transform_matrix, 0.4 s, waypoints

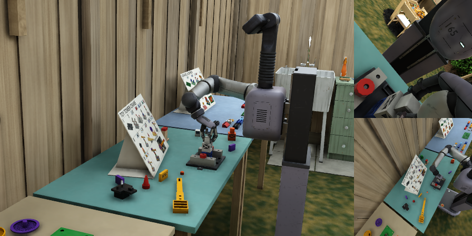R 278 19 105, 1 1 -100, -100 2 -1, 19, tips 13 21 104, 20 52 105, 6 52 105, -8 35 47. Base. Camera -130 1742 651, 30 -92 -25, -95 -32 4
matrix: -0.015 -1.000 0.008 0.278 -1.000 0.015 0.007 0.019 -0.007 -0.008 -1.000 0.105; gripper: 0.019; thumb: 0.013 0.021 0.104; index: 0.020 0.052 0.105; middle: 0.006 0.052 0.105; ring: -0.008 0.035 0.047
base: 0.000 0.000 0.000

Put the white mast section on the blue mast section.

matrix: -0.015 -1.000 0.008 0.278 -1.000 0.015 0.007 0.019 -0.007 -0.008 -1.000 0.081; gripper: 0.004; thumb: 0.015 0.043 0.097; index: 0.019 0.042 0.102; middle: 0.005 0.042 0.100; ring: -0.008 0.035 0.048
